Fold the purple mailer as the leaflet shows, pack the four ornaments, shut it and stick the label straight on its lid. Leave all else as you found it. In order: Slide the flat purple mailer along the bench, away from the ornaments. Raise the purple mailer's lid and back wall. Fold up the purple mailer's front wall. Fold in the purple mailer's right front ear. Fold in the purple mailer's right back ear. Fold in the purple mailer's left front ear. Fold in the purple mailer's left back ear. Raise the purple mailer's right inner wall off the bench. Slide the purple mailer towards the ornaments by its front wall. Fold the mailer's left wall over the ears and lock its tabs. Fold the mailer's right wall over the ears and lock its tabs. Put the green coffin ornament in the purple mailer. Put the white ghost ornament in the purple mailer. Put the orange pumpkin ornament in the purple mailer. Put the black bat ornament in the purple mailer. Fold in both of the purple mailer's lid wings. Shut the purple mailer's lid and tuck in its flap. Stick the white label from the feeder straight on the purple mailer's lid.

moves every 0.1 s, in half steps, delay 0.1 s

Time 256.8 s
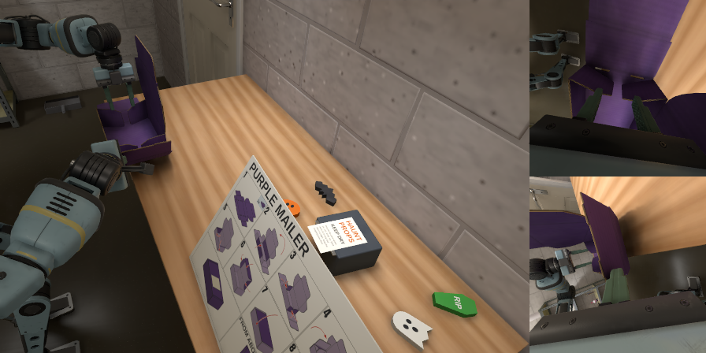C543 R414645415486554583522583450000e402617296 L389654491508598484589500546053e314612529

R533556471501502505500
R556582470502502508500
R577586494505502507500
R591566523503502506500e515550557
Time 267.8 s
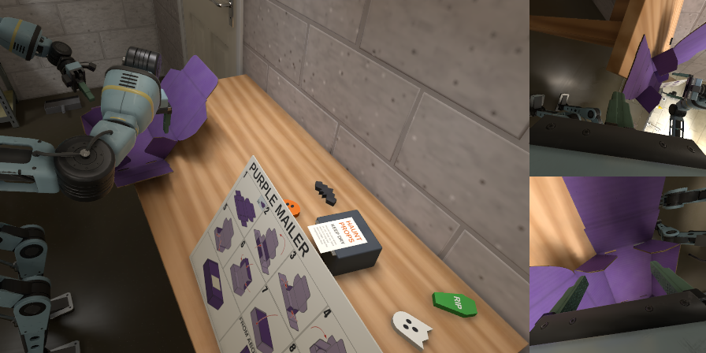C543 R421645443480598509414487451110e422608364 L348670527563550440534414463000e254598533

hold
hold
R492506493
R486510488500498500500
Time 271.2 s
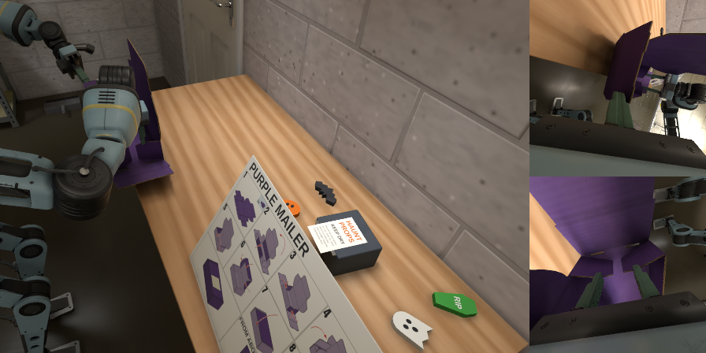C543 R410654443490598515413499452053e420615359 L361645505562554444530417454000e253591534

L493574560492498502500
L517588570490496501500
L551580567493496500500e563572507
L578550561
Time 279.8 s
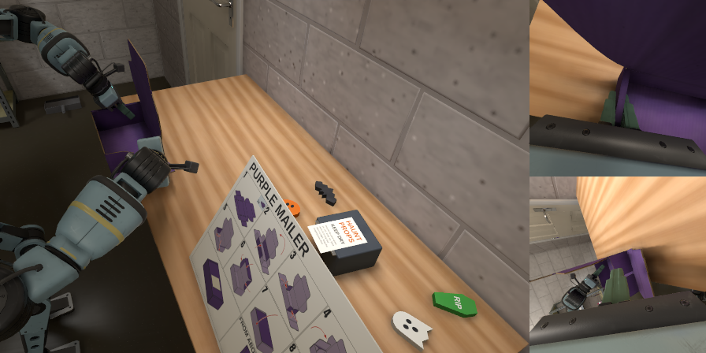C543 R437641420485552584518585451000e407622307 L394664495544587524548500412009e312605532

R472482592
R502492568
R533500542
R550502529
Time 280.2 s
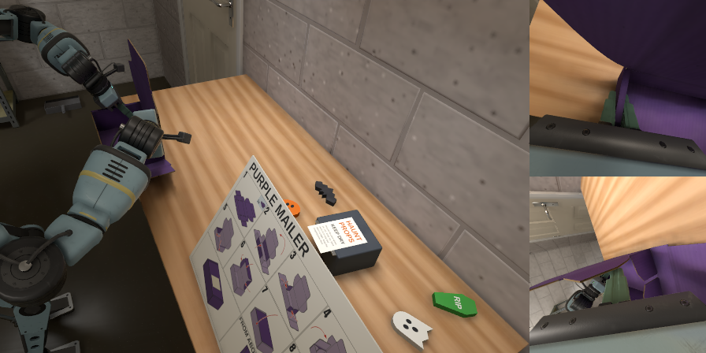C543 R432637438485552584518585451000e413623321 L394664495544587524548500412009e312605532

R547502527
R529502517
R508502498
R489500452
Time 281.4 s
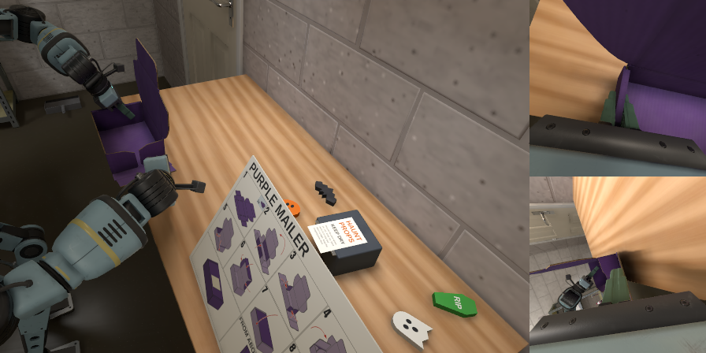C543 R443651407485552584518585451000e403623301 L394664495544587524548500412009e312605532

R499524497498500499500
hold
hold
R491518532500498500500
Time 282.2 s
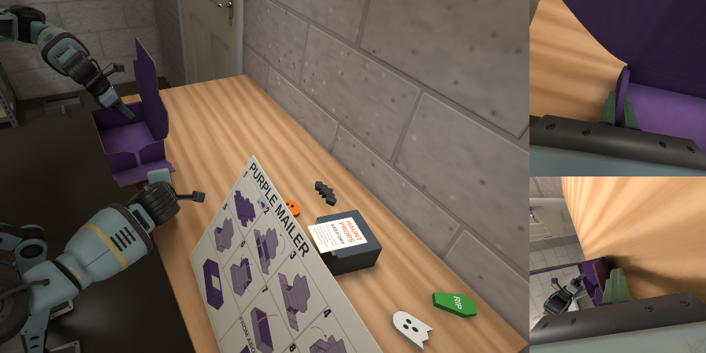C543 R439661415483552584519585451000e404628307 L394664495544587524548500412009e312605532

R476432546497498494510
R472448553497498494509
R470460556497498494530
R469476558497498494500
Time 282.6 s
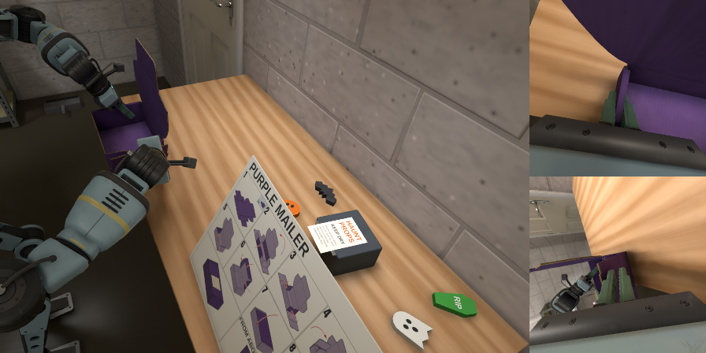C543 R434646426485554582524583450008e409624312 L394664495544586524548500412009e312605532

R469492558497498494540
R467506562500498496500
R466520563500502496534
R471532555497506494500
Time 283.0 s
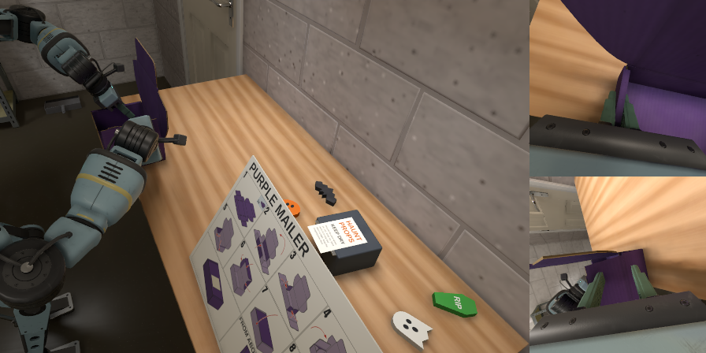C543 R427644438486556581528581449052e412626321 L394664495544586524548500412009e312605532

R476538542491506488500
R483534525478508478500
R489526515467512469500
R495520509462512462500
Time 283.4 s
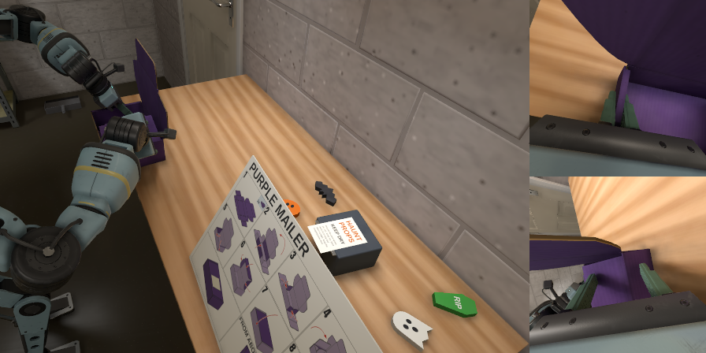C543 R422651448496564577533574441075e413629331 L394664495544586524548500412009e312605532

R498518503460510461495
R499522502460508461500
R500528500463506465496
R504530498465504473500
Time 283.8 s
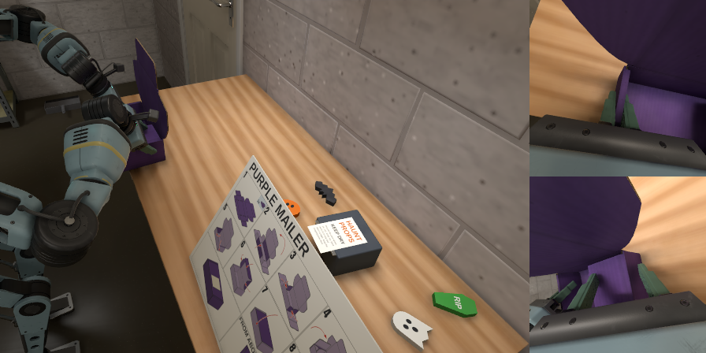C543 R421655449522580556545543422070e416626343 L394664495544586524548500412009e312605532

R506528497466502478493
R505528499469500482500
R502530497471500486488
R502528492476500489500
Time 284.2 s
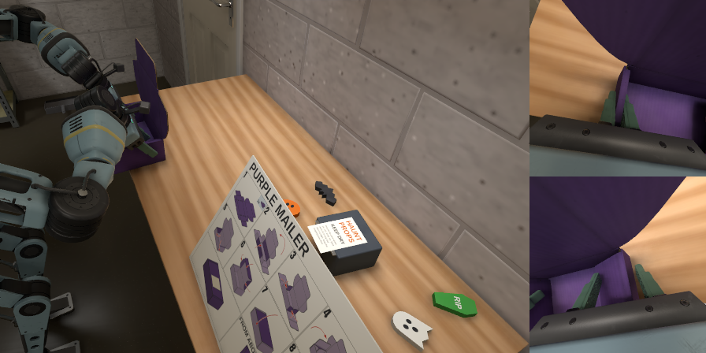C543 R421661449538586535549514414060e417624355 L394664495544586524548500412009e312605532

R504524486484500491487
R505514484
R507504483498500499464
R507498488
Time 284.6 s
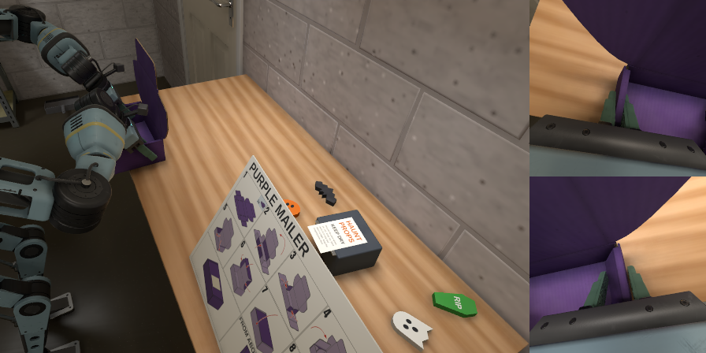C543 R422665446543586525549501413036e416623358 L394664495544586524548500412009e312605532

R508496491
R502496497
R499494502
hold
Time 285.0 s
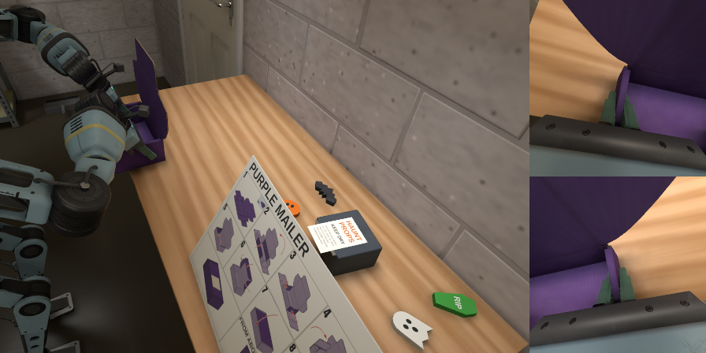C543 R423665444544586525549500413009e417623356 L394664494544586524548500412009e312605532

hold
hold
R503500495489500496513
R505502487478500490500
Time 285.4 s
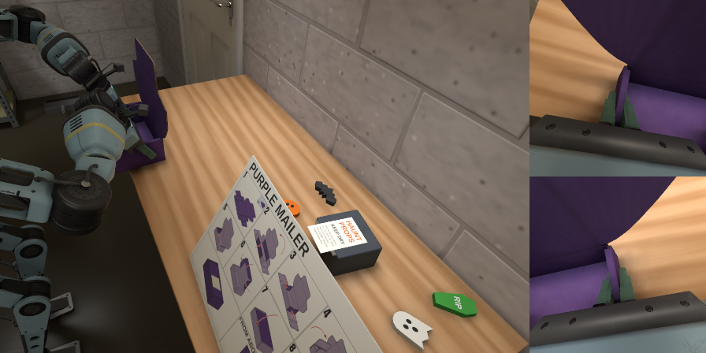C543 R423664445544586524549499413009e417623357 L394664495544586524548500412009e312605532

R503508490484500491500e506480517
R502516497e506484506
R502524497
R502530497
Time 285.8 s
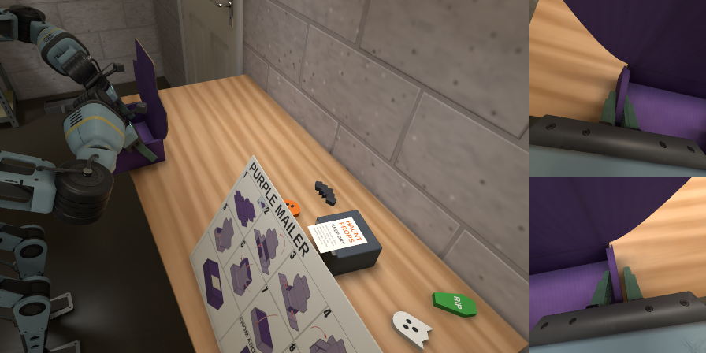C543 R424665443549586516549488414022e418619361 L394664494544586524548500412009e312605532

R502536497
R503540495
R503540495
R502532497500502500500
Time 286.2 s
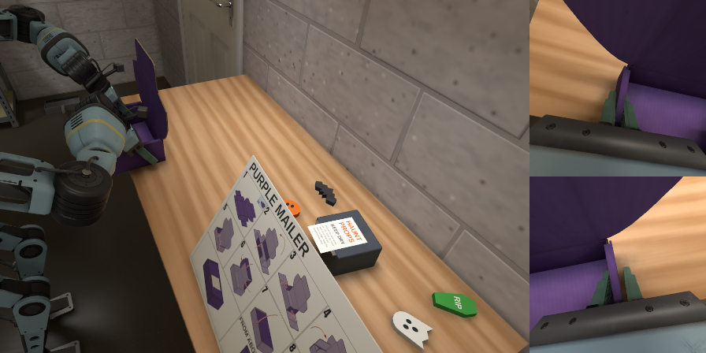C543 R423668443548586516549489414022e418620360 L394664494544586524548500412009e312605532

R496502500510502503500
R489474503520500505500
R489470503518500501500
hold
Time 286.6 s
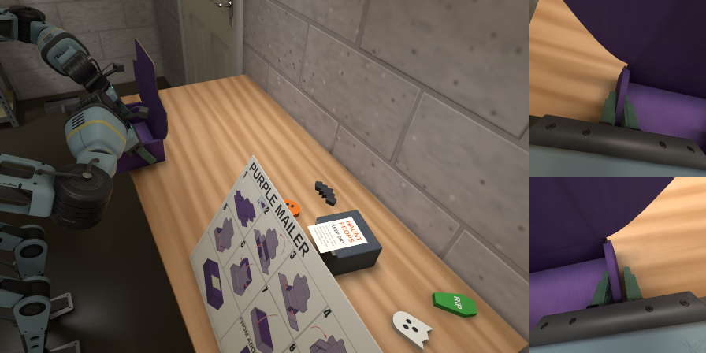C543 R422666443543588521549497413022e418620358 L394664494544586524548500412009e312605532

R501498503503500499500
hold
R500500500
hold
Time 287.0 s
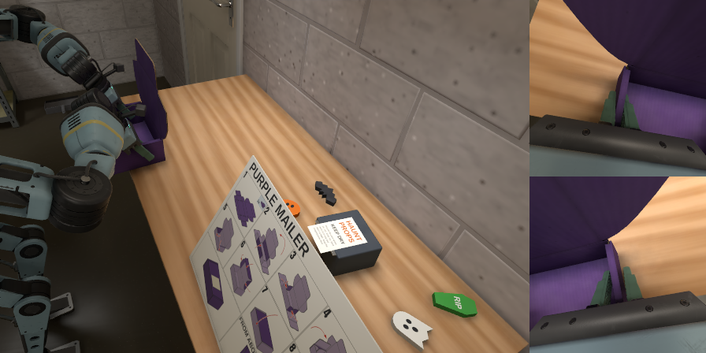C543 R421664444543587524549500413022e419620356 L394664494544586524548500412009e312605532

R500504500
R502508501500500500478
R502508501
hold
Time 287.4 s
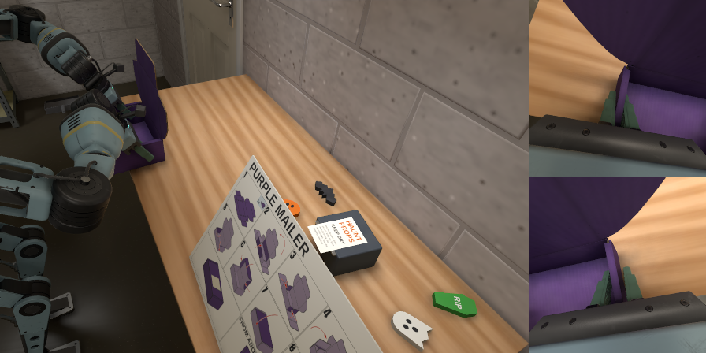C543 R421665444543587525549500413016e418620356 L394664494544586524548500412009e312605532

hold
hold
R499498502
R499496502
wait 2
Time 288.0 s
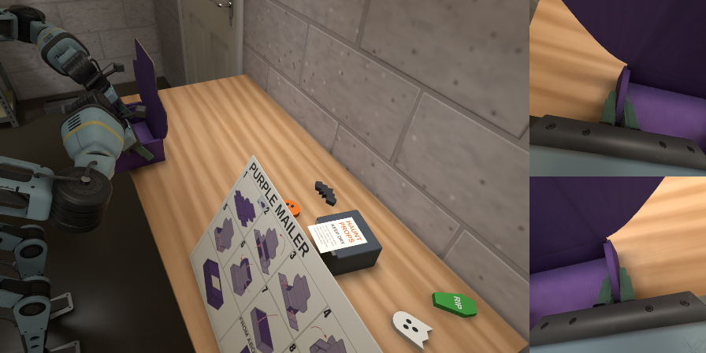C543 R421665444543587524549500413009e418620356 L394664495544586524548500412009e312605532

R500498500
hold
R500498500498500499513
R504500493490500494500
R507502483481500489500
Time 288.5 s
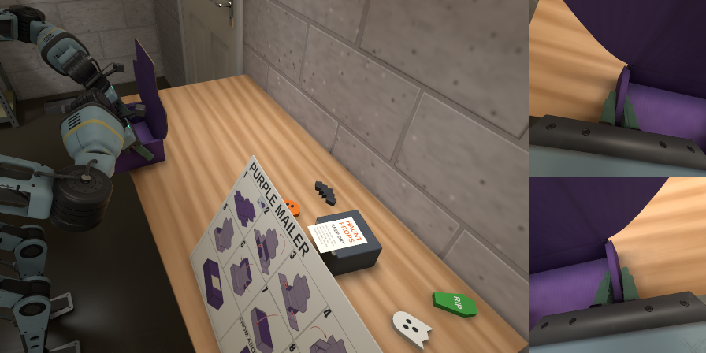C543 R421664443544587523549498413022e418620357 L394664495544586524548500412009e312605532

R507508488484500491500
R503514495
R503524495
R503532495
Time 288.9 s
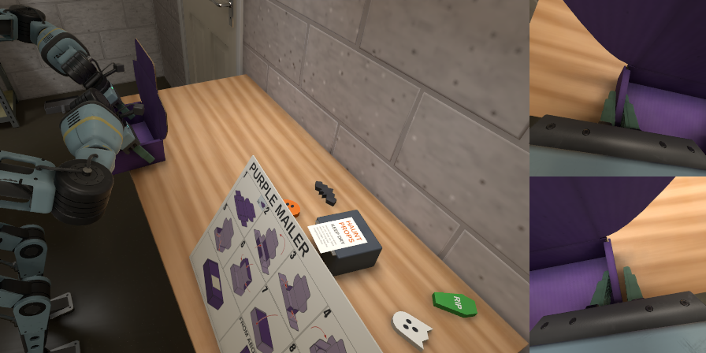C543 R422666442549586516549488414022e418618360 L394664494544586524548500412009e312605532

R504538498
R504544498
R505542496
R505536496500502500500
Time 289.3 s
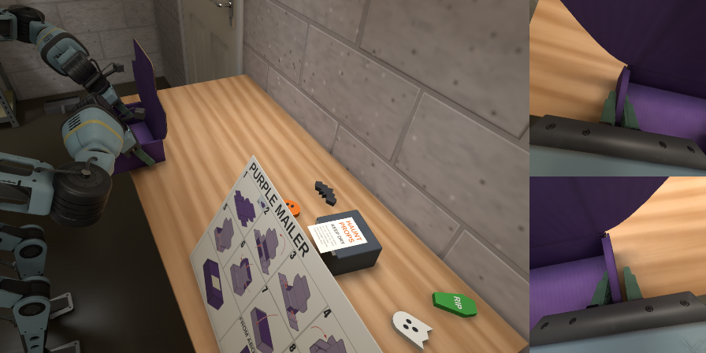C543 R422668442547587516549489414022e418620360 L393664494544586524548500412009e312605532

R502504504511502502500
R500472512520502505500
R499466513520500502500
hold
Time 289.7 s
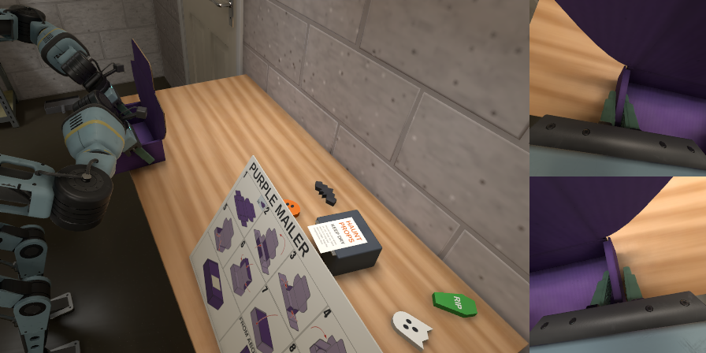C543 R421665443543587523549499413022e418620358 L394664494544586524548500412009e312605532

hold
R502500501
hold
hold
R534484494500500500510 L540504498e535494488
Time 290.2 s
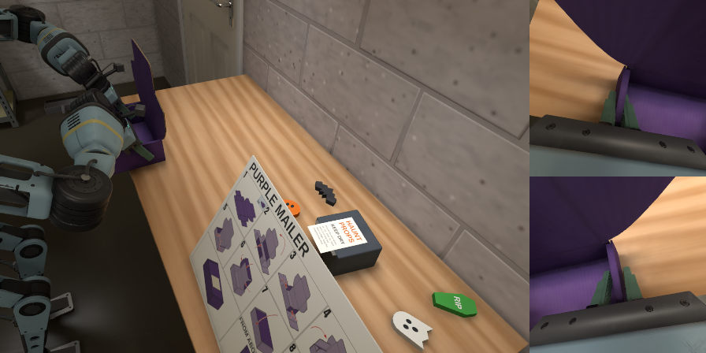C543 R421664444543587525549500413022e419619356 L394664495544586524548500412009e312605532

R566468485 L579504495
R580464482499502502500e514474471 L596504491500502500500
R577466482e511478477 L594504490
R576462484 L594504490
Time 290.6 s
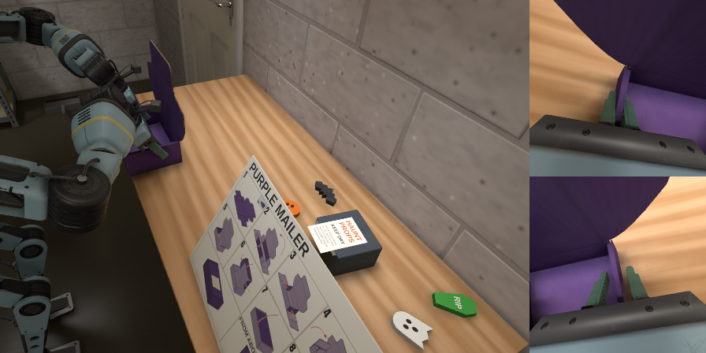C543 R434658441543587524548500413032e421615352 L409664493544586524547500412009e322605528

R579462483 L594504490
R579462483 L594504490499502502500
R572466484500502500500 L587504493
R544478491 L554504494e539496465
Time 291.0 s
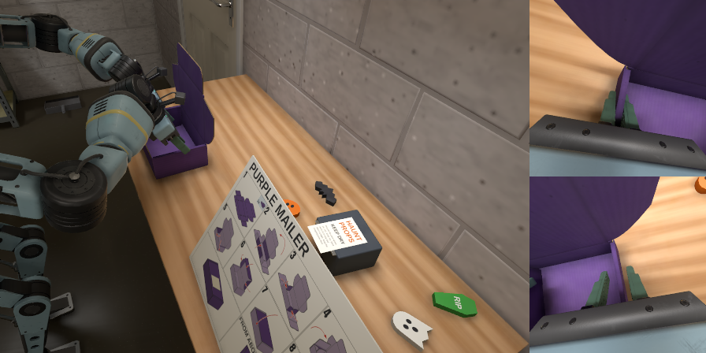C543 R451649437543587524548500412032e424609348 L430664491544587523547500412009e337605517

L520506498500500500521
hold
hold
hold
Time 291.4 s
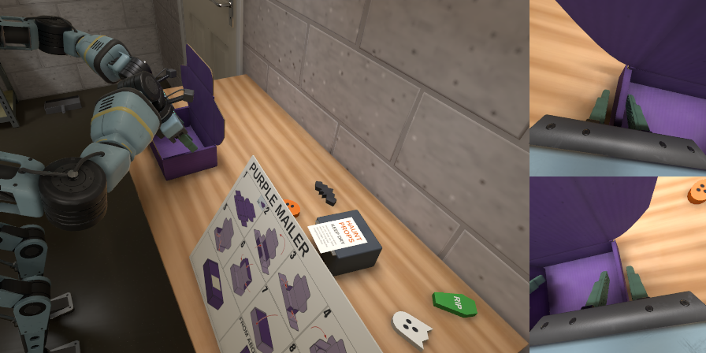C543 R455648437543587524548500412032e424607347 L434665491544587523547500412030e342605513

R499498497 L498492499
R500488488 L488462493
R500474479 L478430487
R500468477 L473416487
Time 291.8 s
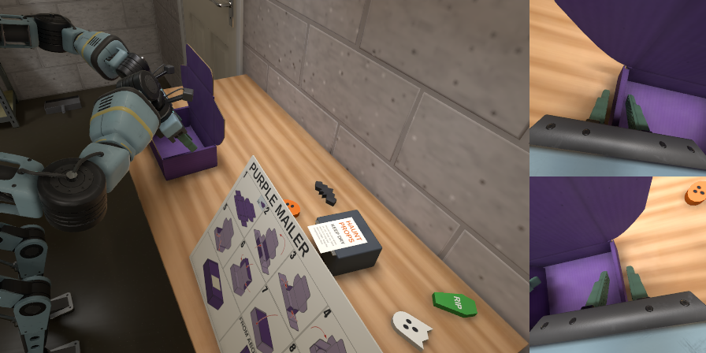C543 R455646435544587523548500412032e424606346 L433659490544587523547500412030e341604514

R499472478 L474422489e488458521
R499484486 L486452496500500500500
R500494496 L496484500
hold
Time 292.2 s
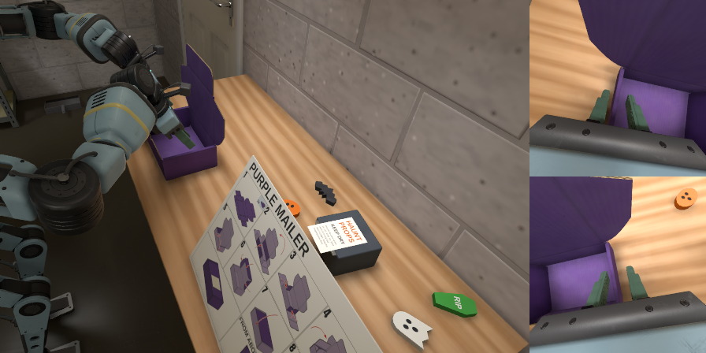C543 R455641431544587524548500412032e425604342 L428646488544587523547500412030e339596518

hold
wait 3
L498502499
hold
hold
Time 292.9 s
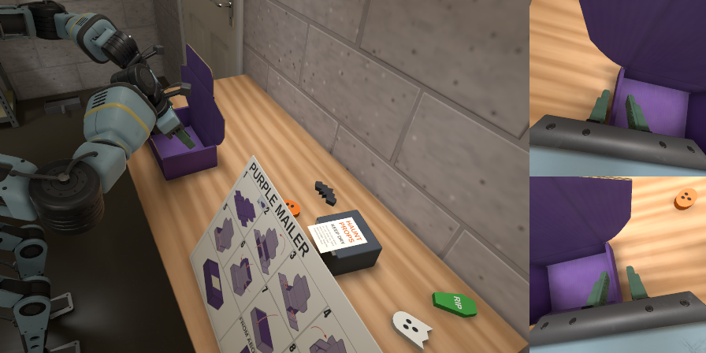C543 R455641431544587524548500412032e425603342 L428646488544587523547500412030e339596518

L500500500
hold
R500494500501500498500 L500494500e499508497
R500478500e499476497 L502478501e495520493
R500458500e497454498 L502458501501500498500e493520484
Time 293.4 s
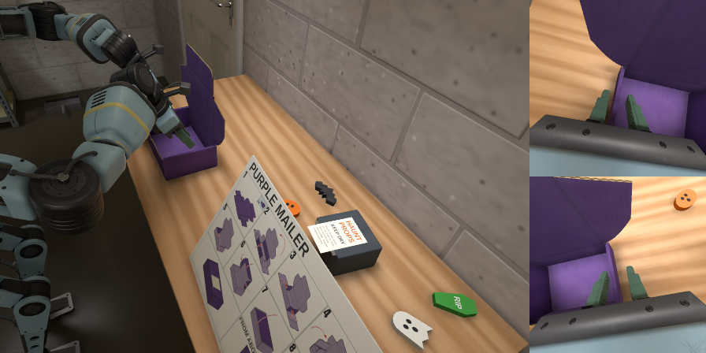C543 R455640431544587524548500412032e425603342 L428645488544587523547500412030e339597518

R502444501501500498500e494438499 L500444500e491510479
R500442500e492434498 L500440500501500498500e492498474
R500448500e489438498 L500450500e492488474
R500454500500500500500e488442500 L502456501501500498500e491480476
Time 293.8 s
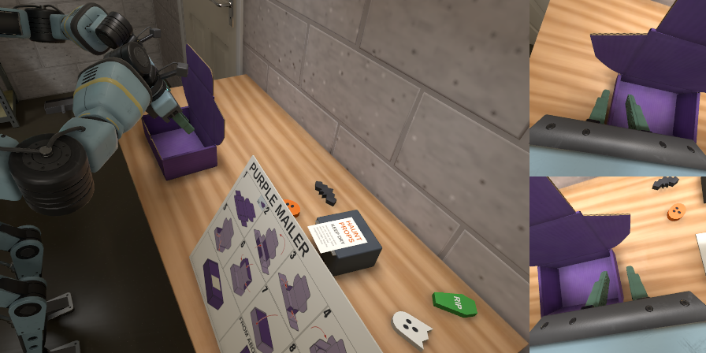C543 R455627431545586524548500412032e424591342 L428632489545586524547500412030e337599513

R500460500e487444499 L500460500e490482473
R498466499e485446498 L498464499e489486468
R497474501e481448501 L499476497499500502500e488488461
R498494499498500503500e480460502 L498496499e486496460
